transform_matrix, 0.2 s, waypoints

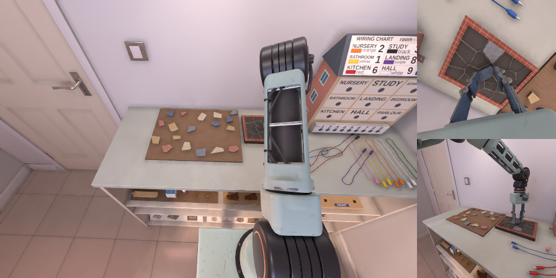R 623 -156 61, 0 -1 -100, -75 66 0, 43. Base. Camera -4 137 707, 62 2 -78, 3 -100 0
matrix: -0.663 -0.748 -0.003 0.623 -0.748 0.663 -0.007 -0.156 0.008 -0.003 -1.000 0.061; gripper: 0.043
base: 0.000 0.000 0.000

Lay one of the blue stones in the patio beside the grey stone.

matrix: -0.663 -0.748 -0.004 0.623 -0.748 0.663 -0.007 -0.154 0.008 -0.002 -1.000 0.054; gripper: 0.038
